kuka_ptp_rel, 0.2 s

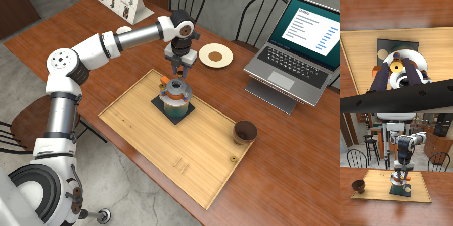R joints -48 103 88 79 77 94 -42, 822 74 931, 0 0 -100, 18 -98 0, 33. Torso joints 556. Base. Camera 385 -250 1537, 38 34 -86, 64 -77 -2

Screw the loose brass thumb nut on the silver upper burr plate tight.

PTP_REL {A1 -0.05, A2 1.38, A3 1.55, A4 -0.02, A5 -1.67, A6 -1.19, A7 -24.62}
